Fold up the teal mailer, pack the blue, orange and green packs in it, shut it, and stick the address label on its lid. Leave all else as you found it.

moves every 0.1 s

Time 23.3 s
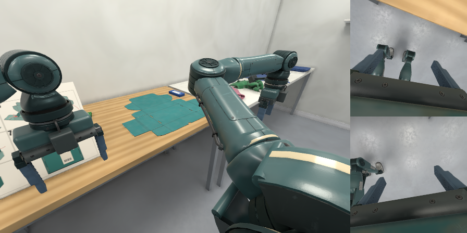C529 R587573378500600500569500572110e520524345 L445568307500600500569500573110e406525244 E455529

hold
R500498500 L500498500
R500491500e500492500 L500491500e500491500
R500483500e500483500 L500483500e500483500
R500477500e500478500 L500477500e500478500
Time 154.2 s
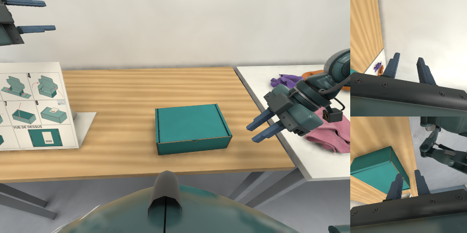C547 R551581309453588497506500400028e634539260 L416525363548520585494403526040e369537248 E497547

B503530496
B504532496
B504533496
B504534495
B504535495
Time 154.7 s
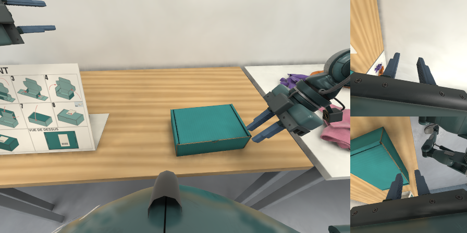C547 R551581309453588497506500400028e634539260 L416525363548520585494403526040e369537248 E497547

L500500500 B504537495
B504538495
B504538495
B504538495
B505539495
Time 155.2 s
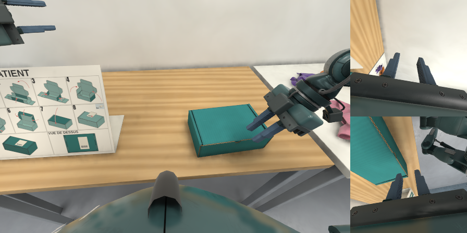C547 R551581309453588497506500400028e634539260 L416525363548520585494403526040e370537248 E497547

B505541495
B505541495
B504540495
B504541494
B505541494
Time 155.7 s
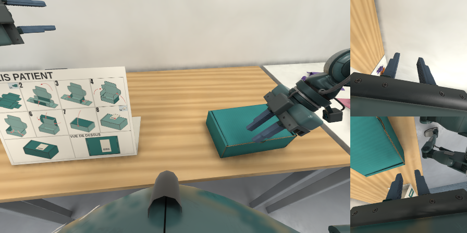C547 R551581309453588497506500400028e635539260 L416525363548520585494403526040e370537248 E497547

B505541495
B505540495
B504540495
B504539495
B504538495
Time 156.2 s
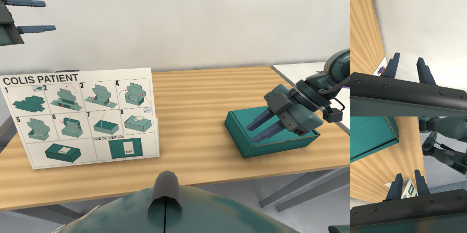C547 R551581309453588497506500400028e635539260 L416525363548520585494403526040e370537248 E497547

B505537495
B504537495
B504536495
B504534496
B504533496
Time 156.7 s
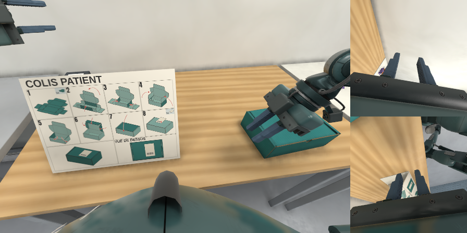C547 R551581309453588497506500400028e634539260 L416525363548520585494403526040e369537248 E497547

R500500500 B504532496
B503531496
B503530496
B503528496
B503525496
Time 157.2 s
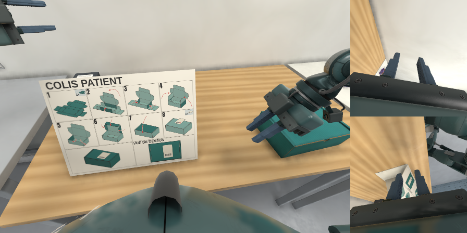C547 R551580309453588497506500400028e634539260 L416525363548520585494404526040e369537248 E497547

B503523497
B502522497
B502520498
B502518498
B502516498
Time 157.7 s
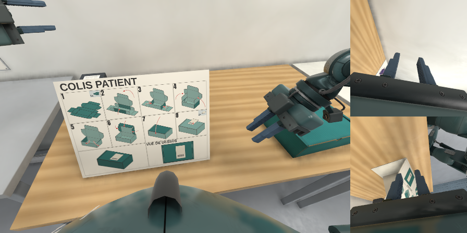C547 R551581309453588497506500400028e633539260 L416525363548520585494403526040e369537248 E497547

B502514498
B501512498
B501509499
B501507499
B501505499
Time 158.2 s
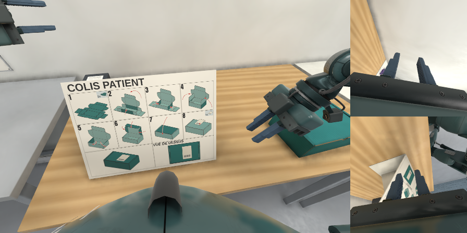C547 R551581309453588497506500400028e633539260 L416525363548520585494403526040e368537248 E497547

B500503499
hold
hold
hold
hold
hold
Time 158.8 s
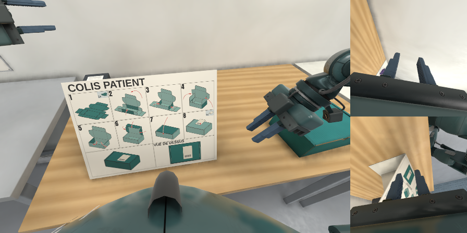C547 R551581309453588497506500400028e633539260 L416525363548520585494404526040e368537248 E497547

L496522506
L492544512
L489555515
L490553514
L490553514
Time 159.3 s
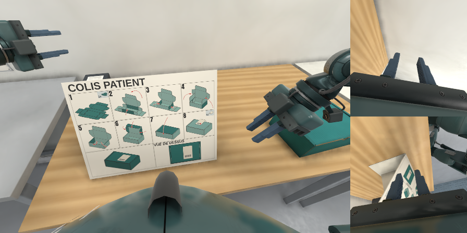C547 R551581309453588497506500400028e633539260 L413546369549520585494404526040e368542249 E497547

L490553514
L490553514500501500500
L491553514
L490552514e512539513
L490552514e516544511
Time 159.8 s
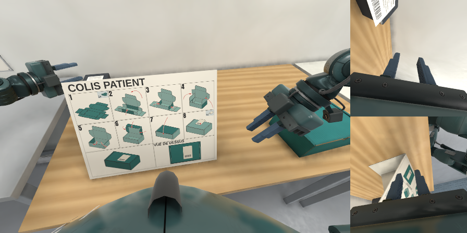C547 R551581309453588497506500400028e633539260 L407574376550520584494403526040e372558255 E497547

L490551513500500501500e519544511
L491547512
L495529507
L499509502
hold
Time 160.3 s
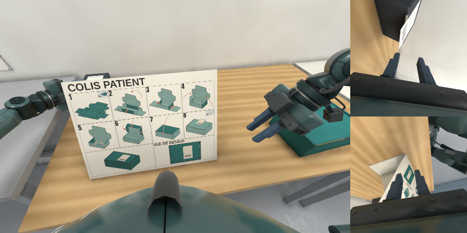C547 R551580309453588497506500400028e633539260 L404592381550520584495403525040e379572260 E497547

hold
hold
hold
L500499500
L500498500
hold
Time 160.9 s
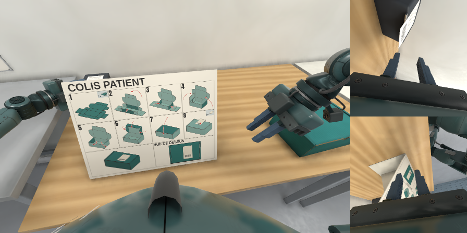C547 R551580309453588497506500400028e633539260 L404592381550520584495403526040e379572260 E497547

hold
hold
L496513511
L493525521
L495521524
L496507521
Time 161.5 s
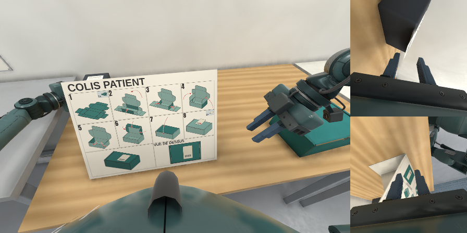C547 R551580309453588497506500400028e633539260 L402599387550520584495403526040e385576268 E497547

L498500512
hold
hold
L499500500500500500460
hold
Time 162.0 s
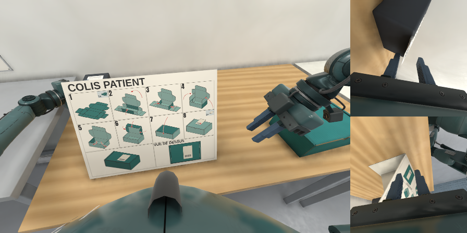C547 R551580309453588497506500400028e633539260 L401599391550520584495403526034e388576272 E497547

hold
hold
hold
hold
hold
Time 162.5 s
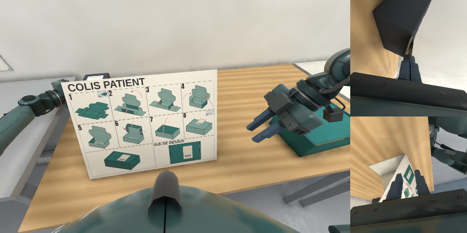C547 R551580309453588497506500400028e633539260 L401599391550520584495403526000e388576272 E497547

hold
L500477504
L499453508
L499441509e487470505
L501444506e488470503
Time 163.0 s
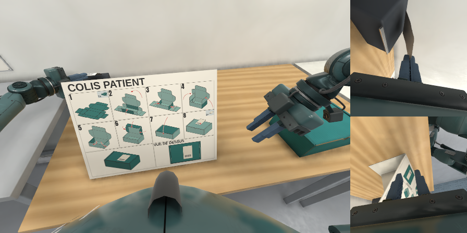C547 R551580309453588497506500400028e633539260 L401584393550520584495403526000e384569273 E497547

L506445498e486473496
L513448489e483473489
L518450481
L521454477
L523456475
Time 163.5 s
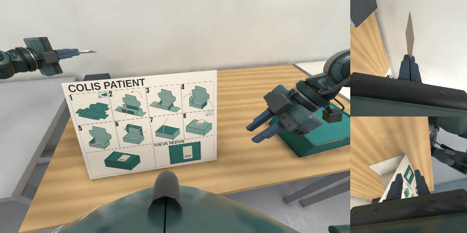C547 R551581309453588497506500400028e633539260 L408557387549520585496403526000e375554266 E497547

L523456474
L523456474
L523456474
L524457474500501500500
L523457474
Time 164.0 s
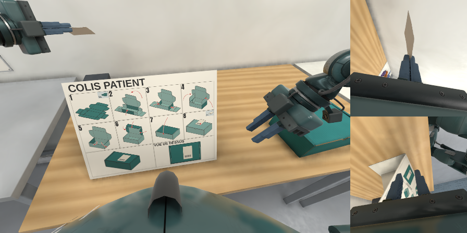C547 R551581309453588497506500400028e633539260 L420533373550520585496403525000e370542258 E497547

L522458475
L520463478
L512478487
L504492496
hold
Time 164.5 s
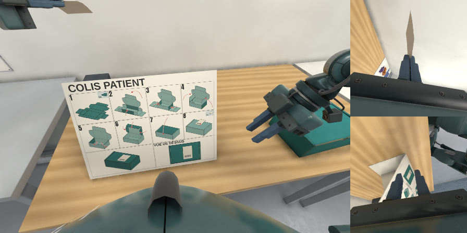C547 R551581309453588497506500400028e633539260 L428518364550520584496403525000e370538257 E497547

hold
hold
L500501500
L500502500
hold
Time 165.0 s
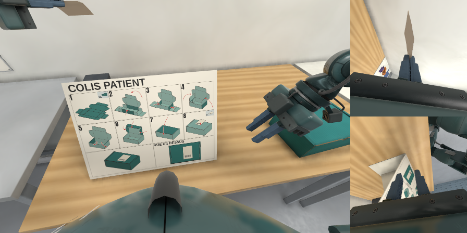C547 R551581309453588497506500400028e633539260 L428518365550520584495403525000e370538257 E497547

hold
hold
hold
B500498500
B499496501
L501500500 B499493501
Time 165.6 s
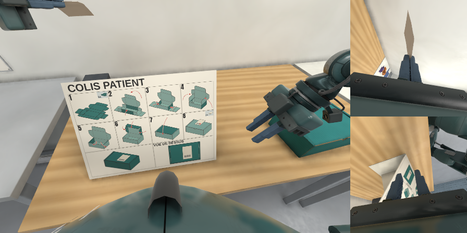C547 R551581309453588497506500400028e633539260 L428518365550520584495403525000e370538257 E497547

B498491502
B498489502
B498487502
B497485502
B497483503
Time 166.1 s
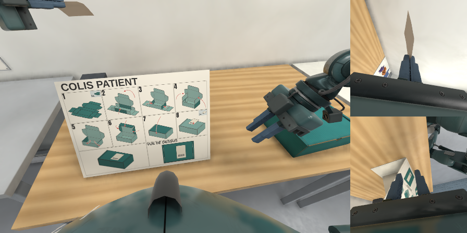C547 R551581309453588497506500400028e633539260 L429518364550520584495403525000e370538257 E497547

B497481504
B497479504
B496477504
B495475504
B495474505
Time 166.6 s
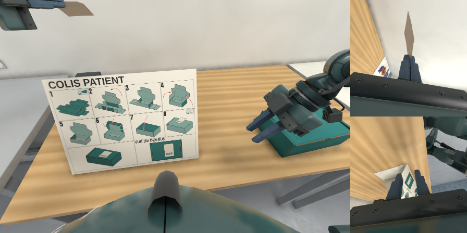C547 R551581309453588497506500400028e633539260 L429518365550520584495403525000e370538257 E497547

B495472505
B495470505
B495469505
B495468506
B494466506
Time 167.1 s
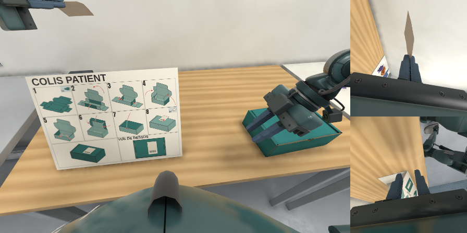C547 R551581309453588497506500400028e633539260 L429518365550520584495403525000e370538257 E497547

B494464507
B493463507
B493463507
B493462506
B494462506
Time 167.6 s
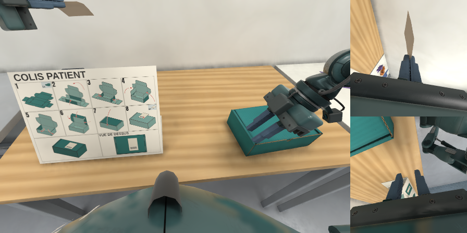C547 R551581309453588497506500400028e633539260 L429518365550520584495403525000e370538257 E497547

B494461507
B493460508
B493459507
B493459507
B493459507
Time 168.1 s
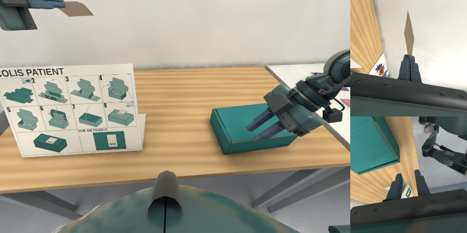C547 R551581309453588497506500400028e632539260 L429518365550520584496403525000e370538257 E497547

B493459507
B493459507
B493459508
B493460508
B493461507
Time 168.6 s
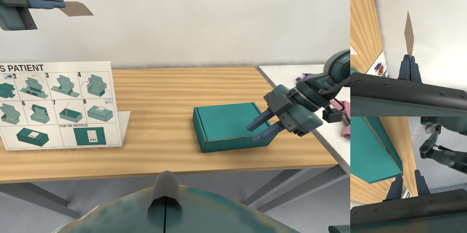C547 R551581309453588497506500400028e633539260 L429518365550520584495403525000e370538257 E497547

B493461506
B493461507
B494462507
B494463507
B494464506
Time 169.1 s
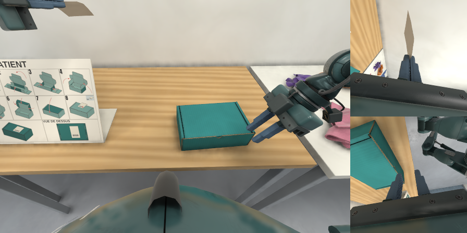C547 R551581309453588497506500400028e633539260 L429518365550520584495403525000e370538257 E497547

B494465506
B494466506
B494467506
B494469505
B495471505
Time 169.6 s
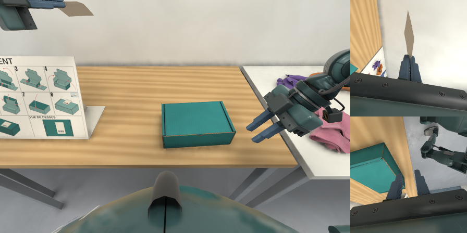C547 R551581309453588497506500400028e632539260 L429518365550520584496403525000e370538257 E497547

B495472505
B496473505
B496475505
B496478504
B496480503
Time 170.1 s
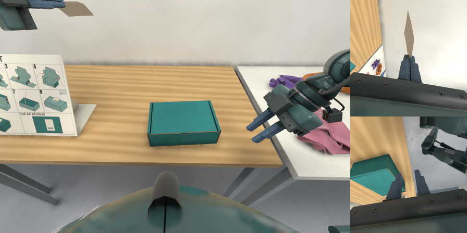C547 R551581309453588497506500400028e632539260 L429518364550520584496403525000e370538257 E497547

B497481503
B497483503
B497485503
B498487503
B498490502
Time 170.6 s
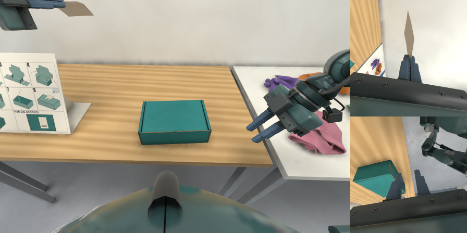C546 R551581309453588497506500400028e632539260 L429518365550520584496403525000e370538257 E497547

B498492501
B499494501
B500496501
hold
hold
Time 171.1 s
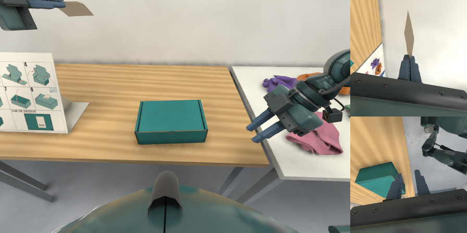C547 R551581309453588497506500400028e632539260 L429518364550520584496403525000e370538257 E497547

hold
hold
hold
R488500518 L518513495497501500500
R475501536 L535527489493502499500
